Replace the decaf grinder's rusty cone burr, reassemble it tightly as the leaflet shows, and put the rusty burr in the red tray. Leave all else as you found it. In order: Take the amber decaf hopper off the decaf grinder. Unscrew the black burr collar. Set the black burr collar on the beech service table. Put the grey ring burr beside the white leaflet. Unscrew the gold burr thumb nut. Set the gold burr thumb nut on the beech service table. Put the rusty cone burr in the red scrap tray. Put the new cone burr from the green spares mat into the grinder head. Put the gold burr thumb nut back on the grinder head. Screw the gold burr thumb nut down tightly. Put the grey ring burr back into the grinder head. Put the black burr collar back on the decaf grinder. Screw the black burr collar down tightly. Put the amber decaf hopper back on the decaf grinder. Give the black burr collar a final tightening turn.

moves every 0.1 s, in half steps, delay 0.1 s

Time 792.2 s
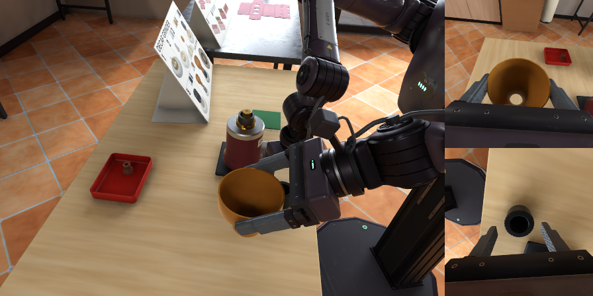C542 R543644380500600500402500480075e557545447 L510590324418556513515500599094e629555272

R501518502
R500536503
R500544503499500498500
R500542503
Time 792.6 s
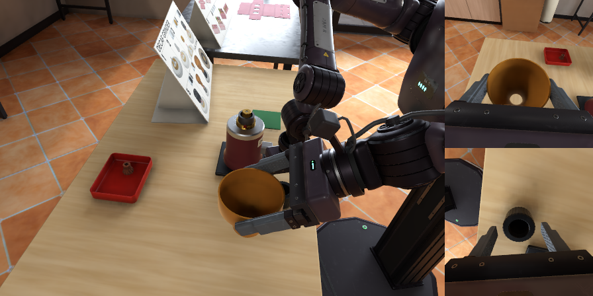C542 R543651380500600500402500480075e556549446 L510590324418556513515500599094e629555272

R503534503
R503524503
R501512502
hold
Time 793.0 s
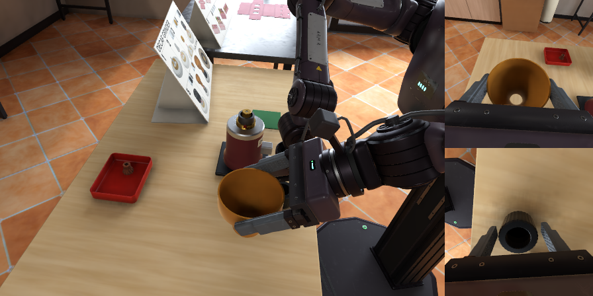C542 R542657380500600500402500480075e556553445 L510590324418556513515500599094e629555272

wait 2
R503498503500500500460
R503498503500500500460
R501498502500500500460
R501498502
R501498502500500500460
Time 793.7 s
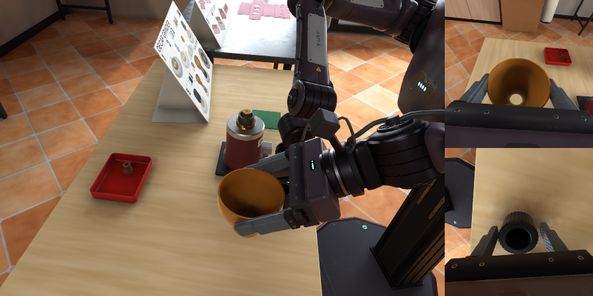C542 R543657380500600500402500480059e556553445 L510590324418556513515500599094e629555272

R503498503500500500460
R503498503500500500490
R501498502498500501490
R501492502498500501490
R503478503
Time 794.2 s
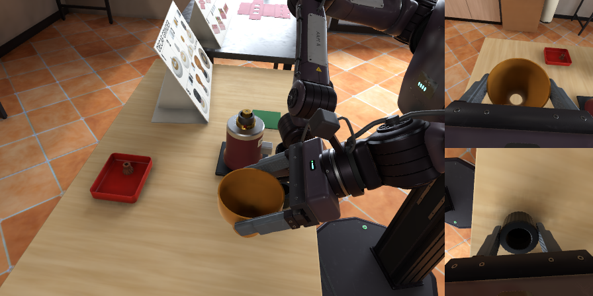C542 R542657380500600500402500480058e556552446 L510590324418556513515500599094e629555272

R499450508500498500500
R495418515500494500500
R490396528500488500500
R485386540502484499500
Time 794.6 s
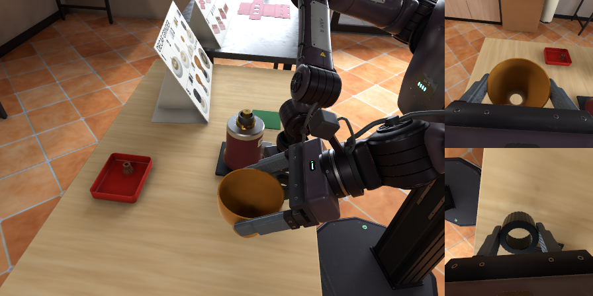C542 R542643382500600499403500477058e558543451 L510590324418556513515500599094e629555272

R480386547502478499500
R474388555500472500500e537428539
R466400564500466500500e546426537
R453414576500458500500e543440534
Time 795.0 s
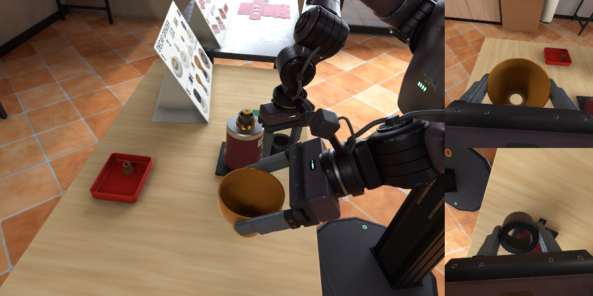C542 R536619393500600499409500459058e566527462 L510590324418556513515500599094e629555272

R442430586502452499500
R435442592501448502500
R445470580501454502500
R467506550500470500500
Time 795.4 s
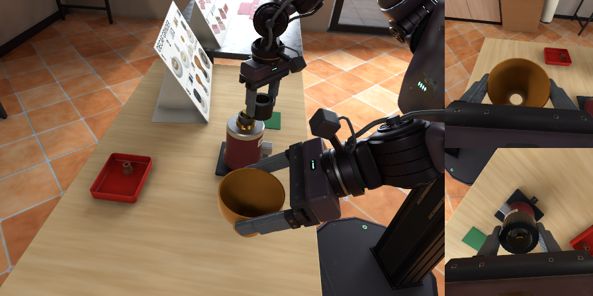C542 R523605411500600499429499429058e573520469 L510590324418556513515500599094e629555272

R486528526500484500500
R495528510501494502500
R501516502
R504506502
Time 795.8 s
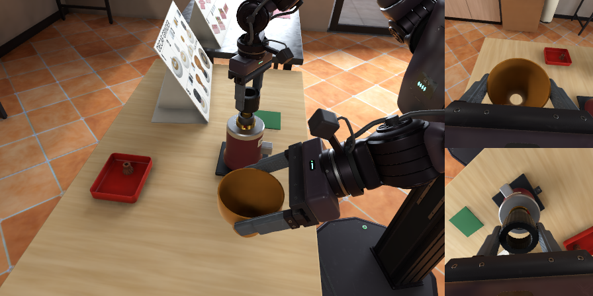C542 R519610416500600500437500422058e571522470 L510590324418556513515500599094e629555272

hold
hold
hold
R503516500
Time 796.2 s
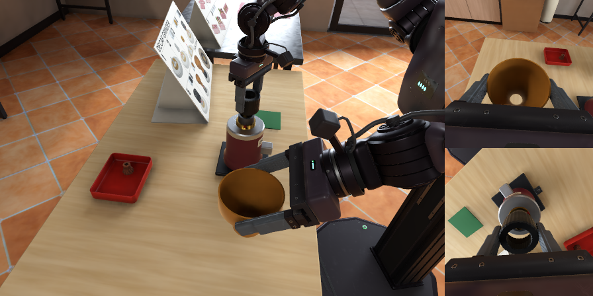C542 R520610416500600500437500422058e571522470 L510590324418556513515500599094e629555272

R502532499499500498500
R501536502
R501530502
R503518503
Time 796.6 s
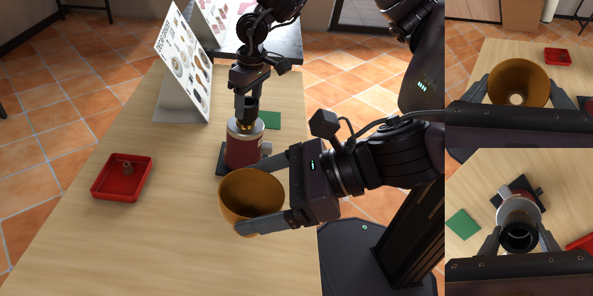C542 R519617415501600500437500422058e569525470 L510590324418556513515500599094e629555272

hold
hold
hold
hold
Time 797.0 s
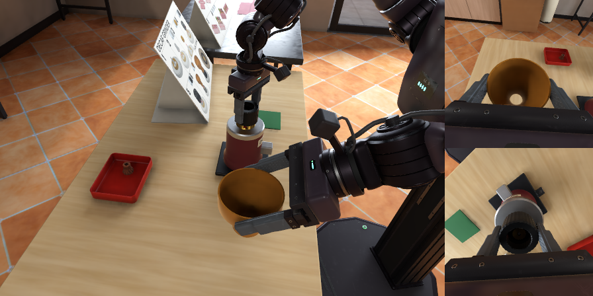C542 R520618415500600500437500422058e568526470 L510590324418556513515500599094e629555272

R501500502
R503502503501500502500
R503504503
R503504503
R501506502
